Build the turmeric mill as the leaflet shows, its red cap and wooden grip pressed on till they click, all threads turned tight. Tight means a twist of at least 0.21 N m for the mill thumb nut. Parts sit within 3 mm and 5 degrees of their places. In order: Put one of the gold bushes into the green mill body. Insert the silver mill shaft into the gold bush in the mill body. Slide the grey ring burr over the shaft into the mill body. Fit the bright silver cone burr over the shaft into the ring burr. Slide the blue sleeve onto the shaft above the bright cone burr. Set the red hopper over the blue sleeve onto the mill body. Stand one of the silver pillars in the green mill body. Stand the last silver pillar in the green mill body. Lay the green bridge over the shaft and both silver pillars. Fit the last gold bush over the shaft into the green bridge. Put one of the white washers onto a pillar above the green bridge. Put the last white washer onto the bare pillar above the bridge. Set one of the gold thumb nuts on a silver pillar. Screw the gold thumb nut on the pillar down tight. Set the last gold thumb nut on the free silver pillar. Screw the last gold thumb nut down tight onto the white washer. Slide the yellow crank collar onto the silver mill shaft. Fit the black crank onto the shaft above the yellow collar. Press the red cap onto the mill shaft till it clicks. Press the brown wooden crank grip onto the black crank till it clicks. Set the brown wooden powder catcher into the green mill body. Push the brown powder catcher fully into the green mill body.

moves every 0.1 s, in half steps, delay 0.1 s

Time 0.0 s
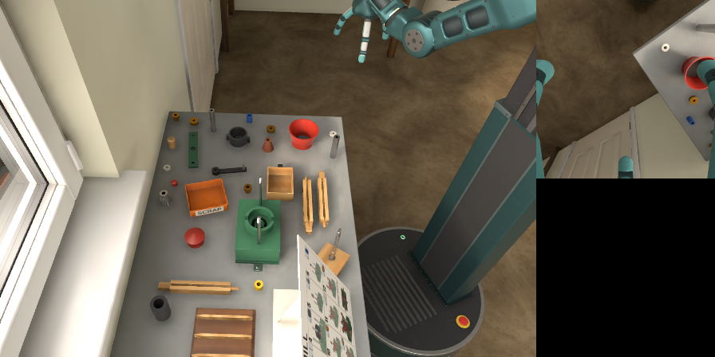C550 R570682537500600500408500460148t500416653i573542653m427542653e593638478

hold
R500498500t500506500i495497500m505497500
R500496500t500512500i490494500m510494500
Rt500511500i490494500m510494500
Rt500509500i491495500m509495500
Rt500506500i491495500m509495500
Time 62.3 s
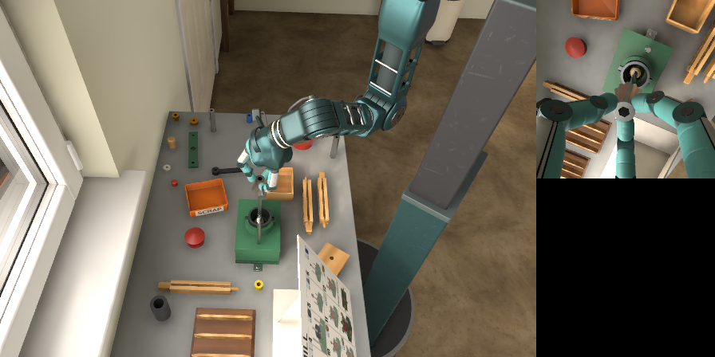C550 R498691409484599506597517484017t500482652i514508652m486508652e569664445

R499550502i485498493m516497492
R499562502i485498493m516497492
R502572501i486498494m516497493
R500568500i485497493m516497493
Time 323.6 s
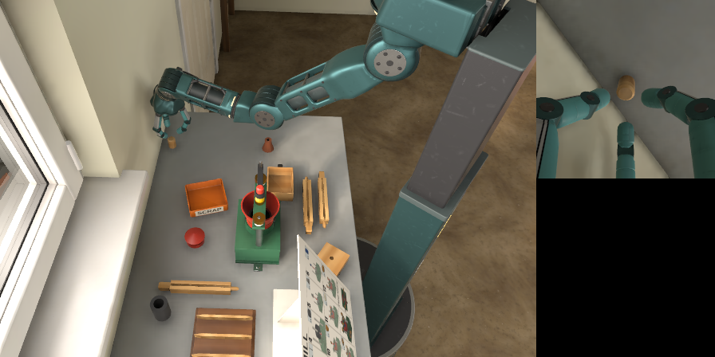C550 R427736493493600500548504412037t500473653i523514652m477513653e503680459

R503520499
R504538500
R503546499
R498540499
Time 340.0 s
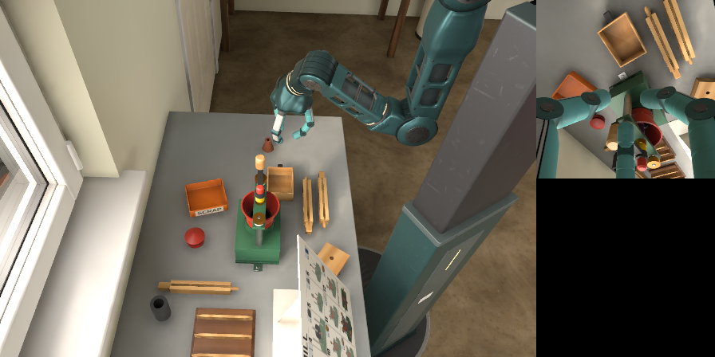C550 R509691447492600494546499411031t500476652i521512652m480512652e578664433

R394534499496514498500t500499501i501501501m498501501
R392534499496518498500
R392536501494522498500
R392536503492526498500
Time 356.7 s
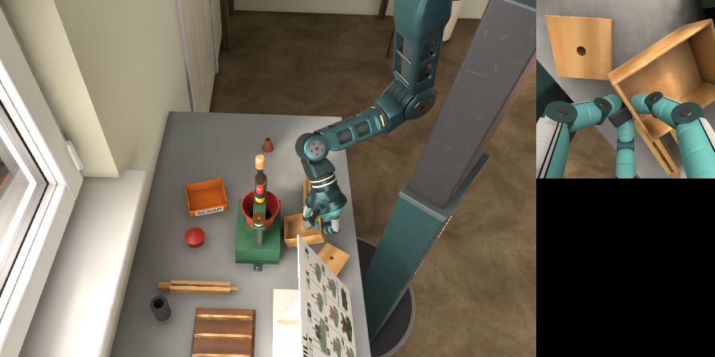C550 R540736409507600499451504587013t500486651i512507652m486508651e585661451

R498502499t498523486m523476479
R496504500t498523486m523476479
R489506500500500504500t498523486i486493492m523476479
R485508500501500509500t498523486i486493492m523475479
R483508500500500511500t498523486i486493492m523475479
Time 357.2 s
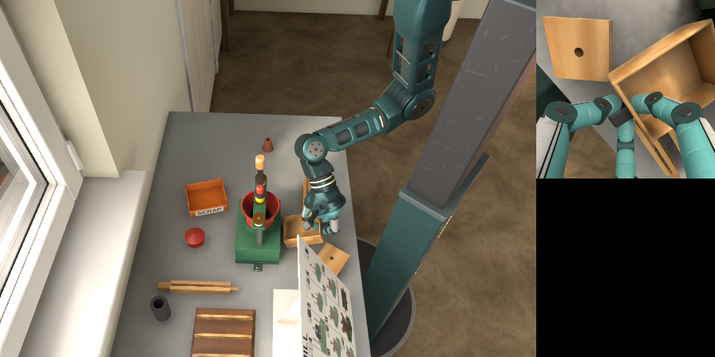C550 R539737409505600500451503587013t500486651i512507651m486508651e584661451

R483508500500500511500t498523486i486493492m523475479
R476510501501500509500t498523486i486493492m523475479
R468510500501500509500t498523486i486493492m523475479
R468510500499500508500t498523486m523476479
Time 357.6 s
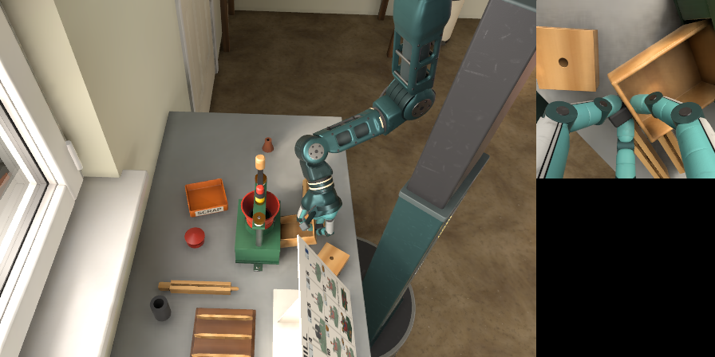C550 R534739409499600500451499587013t500486651i512507651m486508651e583662450

R474512501499500508500t498523486m523476479
R480510501500500511500t498523486m523475479
R487508501501500513500t498523486m523475479
R491510501501500513500t498523486m523475479
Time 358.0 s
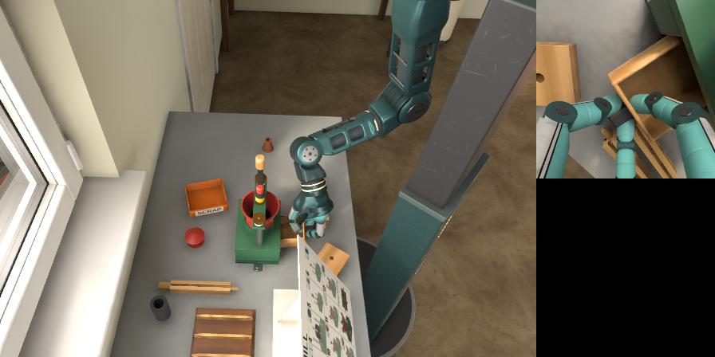C550 R529741409492600500451496587013t500486651i512507651m486508651e582662449

R489510500499500513500t498523486m523476479
R487512499499500513500t498523486i486493491m523476479
R487512499499500513500t498523486i486493491m523475479
R489512500501500513500t498523486i486493492m523475479
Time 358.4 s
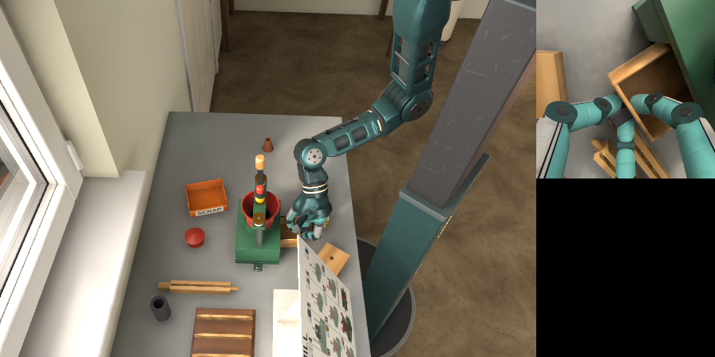C550 R526743409483599500451492587013t500486651i512507651m486508651e583662450

R488510502501500513500t498523486i486493492m523476479
R488510502500500511500t498523486i486493492m523476479
R489508500500500511500t498523486i486493492m523476479
R492506499t498523486i486493492m523476479
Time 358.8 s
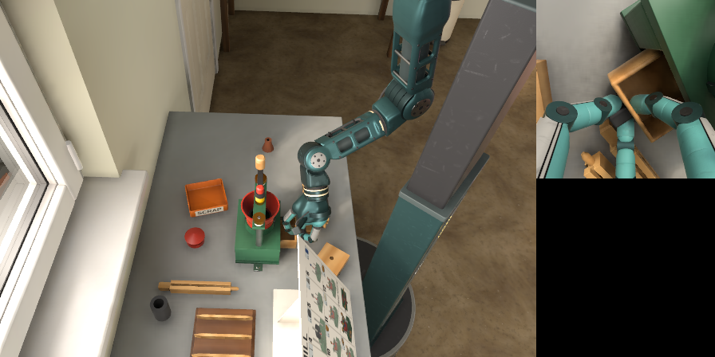C550 R523746409475597500452488587013t500486651i512507651m486508651e584661451

Rt498523486i486493492m523476479
Rt498523486i486493492m523475479
Rt498523486i486493492m523476479
Rt498520489i488494494m521479483
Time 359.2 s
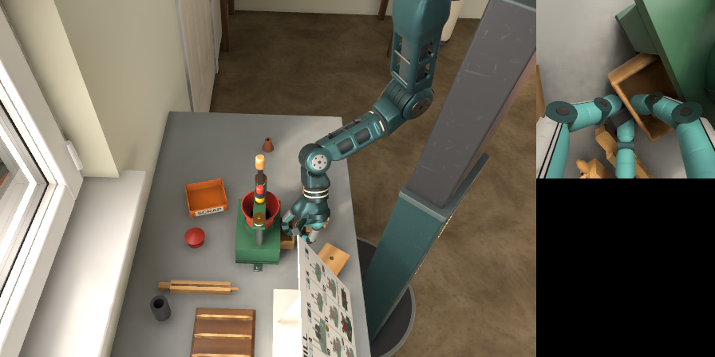C550 R523746409473596500452486587013t500486651i512507651m486508651e584661451

Rt499508496i495497498m509491495
R500500500t500499500i501500500m500500501
Rt500499500m499500500
Rt500499499i501501499m499501499
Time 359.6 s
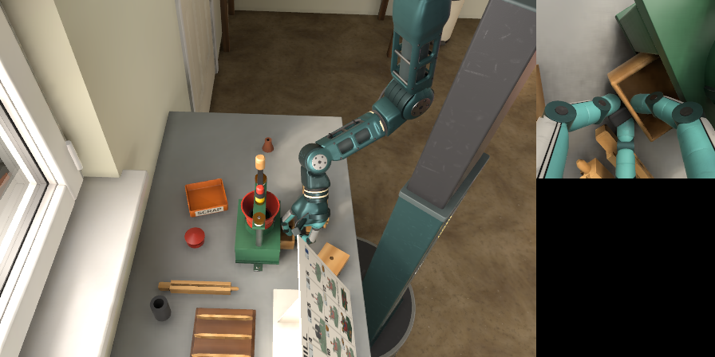C550 R523746409473596500453486587017t500484652i513508652m484509652e584661451

Rt500499500i502501500m499501499
Rt500496500i504503500m497502500
Rt500494500i505503501m495503500
Ri505503501
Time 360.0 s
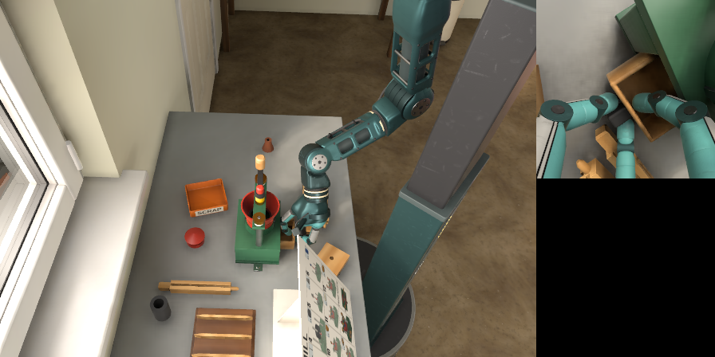C550 R523746409473596500452486587023t500480652i516509651m481511652e584661451

Rt500497500i505503501m499501500
R498500499i506503502m500500501
hold
Ri506503502
Ri506503501
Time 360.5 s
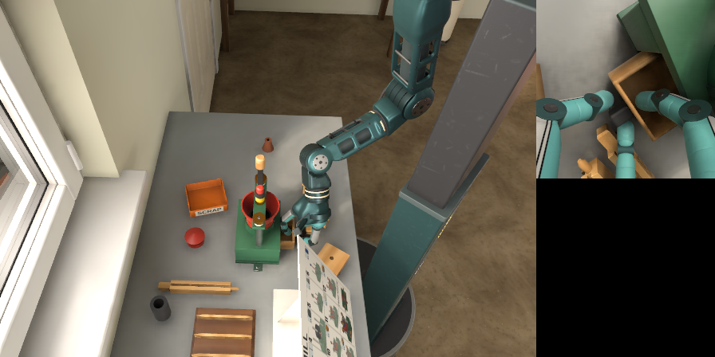C550 R523746409473596500453486587029t500477652i519511652m479512653e584661451

hold
Ri506503501
hold
R494484500
R494466500i506503501
R499460497500494500500
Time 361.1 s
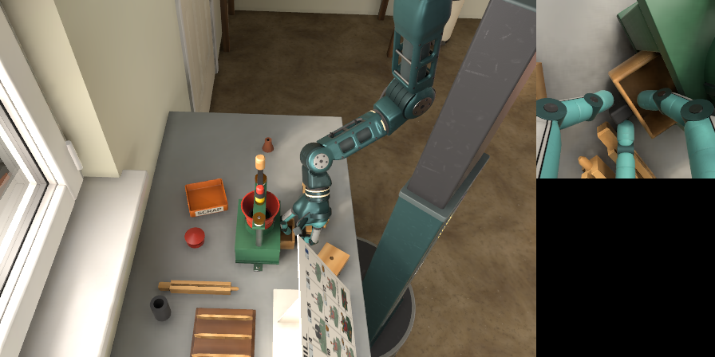C550 R523743409473596500452486587030t500477652i520511652m479512653e585661452

R503468497503486499500
R508480497505478498500
R508490497508472497500i498499500
R510498497510470497500i496498500
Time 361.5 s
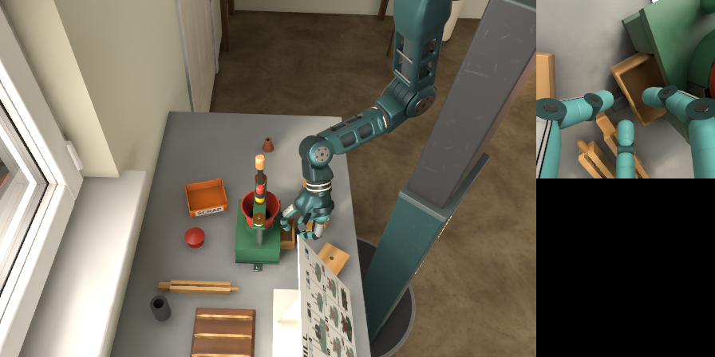C550 R524739408474596499441484579033t500477652i524514653m479512653e585661452

R510500497509468499500
R512500496507468498500
R510500495508468497500
R510500495508470497500
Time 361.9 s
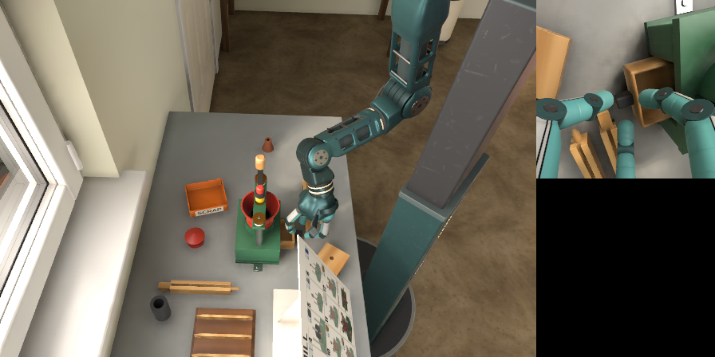C550 R527739407475597499424481563031t500477652i521512653m479512653e582662452

R510500495508470497500
R510500495510468497500
R510500495509468499500
R510500495507468498500
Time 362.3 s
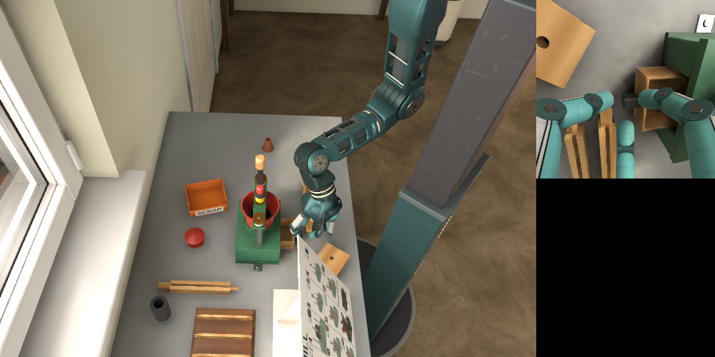C550 R529739407476597500412479543031t500477652i521512653m479512653e579662452

R512500496508470497500
R510500495510470497500
R511500494510470497500
R510500495507470498500
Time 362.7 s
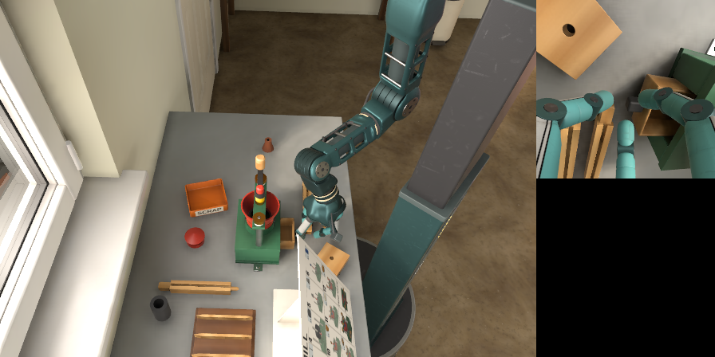C550 R531739406478597500405478521031t500477652i521512653m479512653e575663451

R510500497505474498500
R508500497505478498500
R506500496505482498500
R503500497503488499500
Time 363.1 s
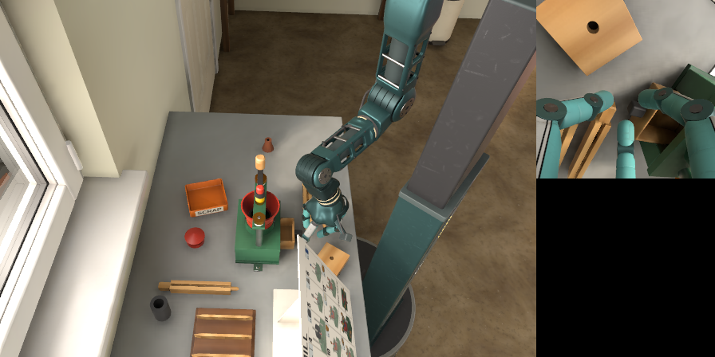C550 R533739405479598500402479504031t500477652i521512653m479512653e573663450

R502500501
hold
hold
R502520501i497498500m502499500
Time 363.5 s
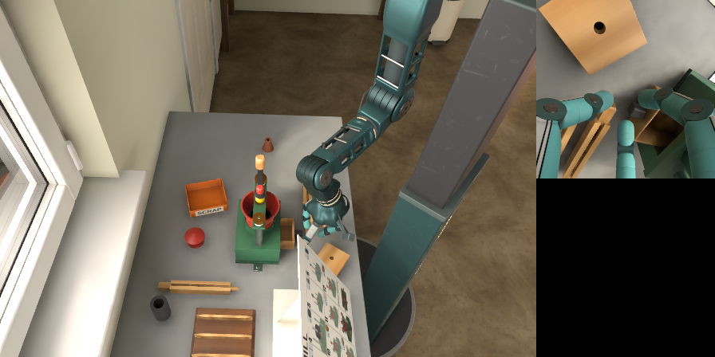C550 R533739405479598500402479502031t500477652i521512653m479512653e573663451

R502538501t500504501i495497500m505497500
R496540500
R486528499t500502500i498499499m501500500
R475516499t500504498i493496497m506496497
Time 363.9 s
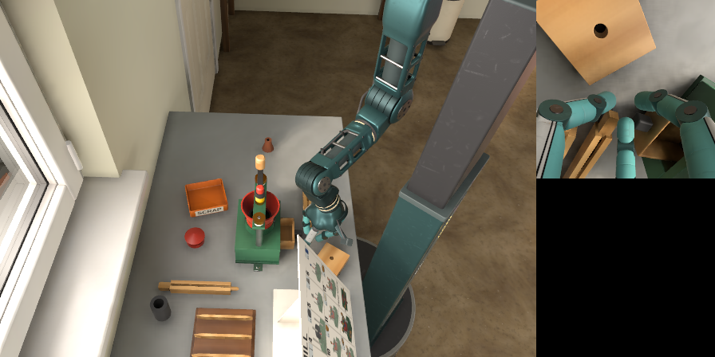C550 R532746405479598500402479502022t500480653i516509653m483510653e571664449

R468506500t500501500i500500499m501500500
R461500500
R459500501
R468500500i501501501
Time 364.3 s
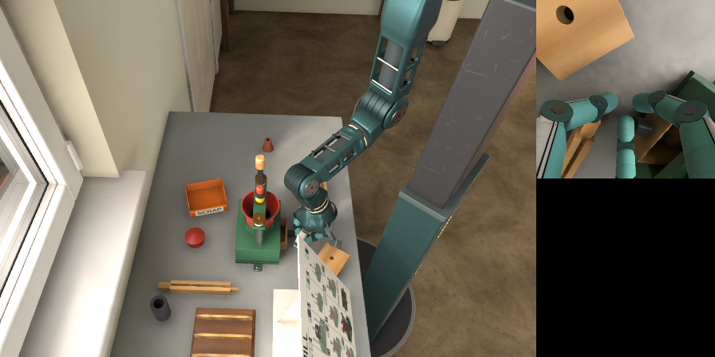C550 R525747405479598500402479502020t500481653i516509652m485509652e568664444

R477500499
R485500500
R489500500
R493500502
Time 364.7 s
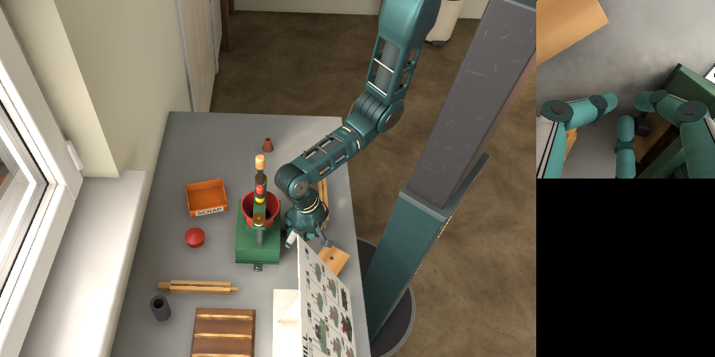C550 R521747405479598500402479502019t500481653i516509653m486508652e566664442

hold
R496500500m496502501
Rm495503502
R498498499t500498500i502501500m492504502
R511486500t500492500i507504500m486508502
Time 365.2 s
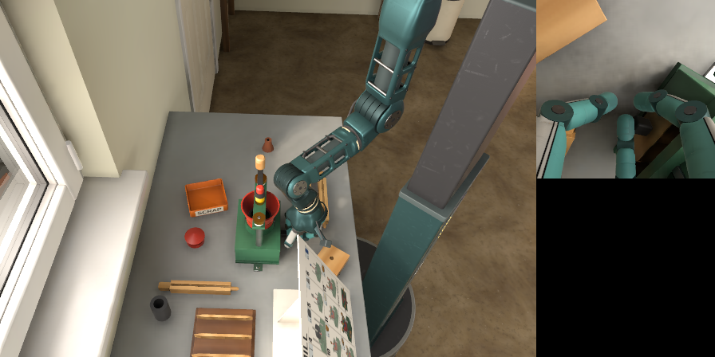C550 R521747405479598500402479502019t500481653i516509653m487508651e566664442

R526474499t500487500i511507500m479512502
R543456500t500484500i514508500m479512500
R549442500t500488500i511507500m490506500
R545442501m498501500
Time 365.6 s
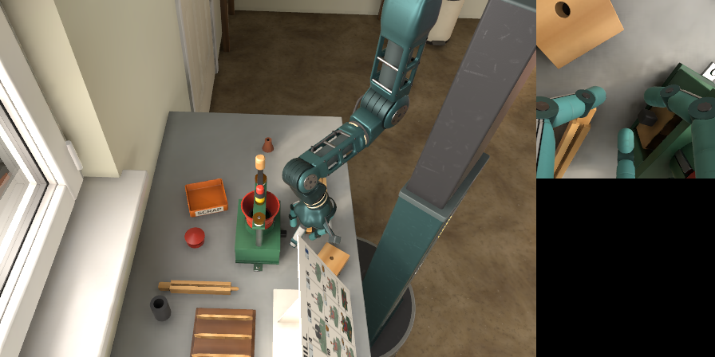C550 R528738405479598500402479502057t500464653i530517653m465520653e571664448

R537452499m502499500
R520472499
R506490500
hold
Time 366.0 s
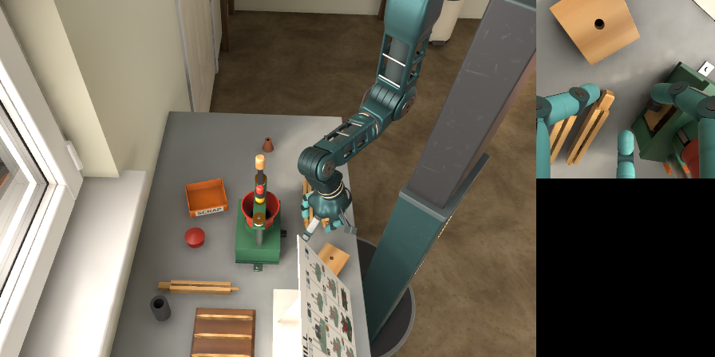C550 R533732405479598500402479502060t500462653i533519653m467519653e574663451

hold
hold
hold
hold
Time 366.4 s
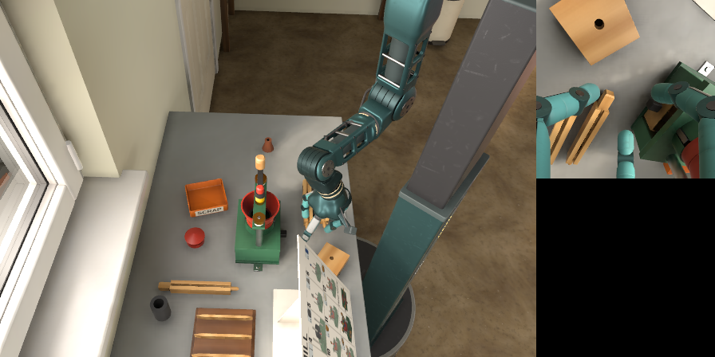C550 R533732405479598500402479502060t500462653i533519653m467519653e574663451

hold
hold
hold
hold
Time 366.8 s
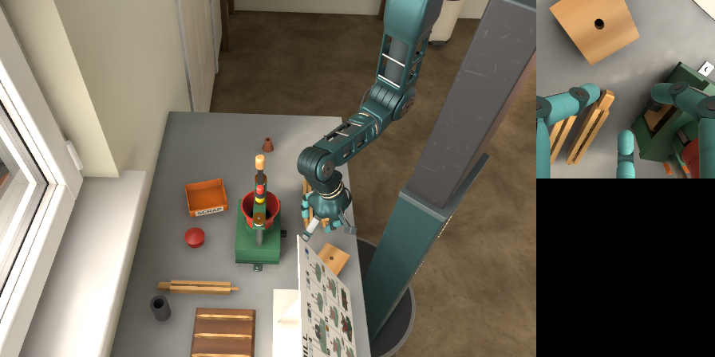C550 R533732405479598500402479502060t500462653i533519653m467519653e574663451

hold
hold
hold
hold
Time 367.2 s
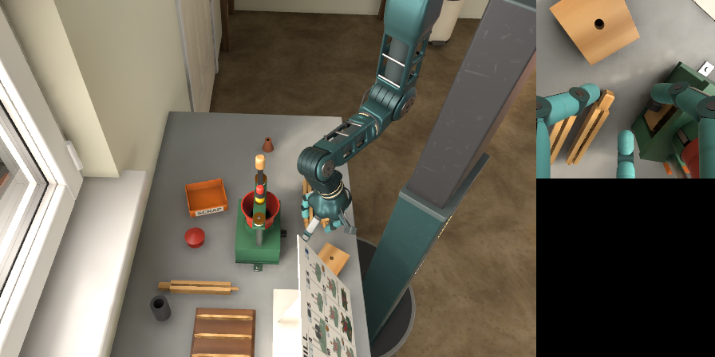C550 R533732405479598500402479502060t500462653i533519653m467519653e574663451

done
